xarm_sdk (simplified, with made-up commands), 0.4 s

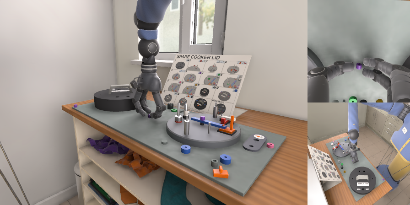R 668 -51 20, 2 5 -100, -27 96 5, 20, tips 0 -22 159, 15 20 160, -15 20 160. Base. Camera 362 -701 278, 43 86 -27, 89 -45 -1
arm.set_servo_cartesian([668.1, -50.9, 19.7, 177.4, 2.0, -164.2])
arm.set_gripper_position(109)
arm.move_thumb(0.0, -21.9, 159.0)
arm.move_index(15.2, 20.0, 160.1)
arm.move_middle(-15.2, 20.3, 159.8)
base.move(0.0, 0.0, 0.0)

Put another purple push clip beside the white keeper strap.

arm.set_servo_cartesian([678.2, -49.0, 18.0, 178.2, -3.2, -185.4])
arm.set_gripper_position(107)
arm.move_thumb(0.0, -22.0, 158.2)
arm.move_index(15.2, 20.1, 160.0)
arm.move_middle(-15.2, 20.5, 159.7)
